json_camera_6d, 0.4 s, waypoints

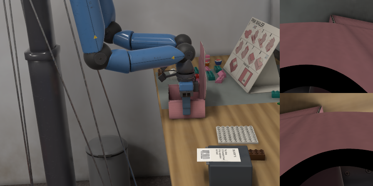R 177 67 1544, 6 95 32, -5 32 -95, 12. L 190 5 1744, 7 94 32, -5 33 -94, 13. Base. Camera 611, -6 -94 -33
{"right": {"position": [0.177, 0.067, 1.544], "rotation": [0.997, -0.040, -0.069, -0.052, 0.320, -0.946], "gripper": 0.012}, "left": {"position": [0.190, 0.005, 1.744], "rotation": [0.996, -0.047, -0.070, -0.051, 0.328, -0.943], "gripper": 0.013}, "base": [0.000, 0.000, 0.000]}

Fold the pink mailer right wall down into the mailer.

{"right": {"position": [0.177, 0.073, 1.546], "rotation": [0.997, -0.038, -0.068, -0.052, 0.332, -0.942], "gripper": 0.008}, "left": {"position": [0.190, 0.011, 1.745], "rotation": [0.997, -0.041, -0.068, -0.051, 0.330, -0.943], "gripper": 0.008}, "base": [0.000, 0.000, 0.000]}
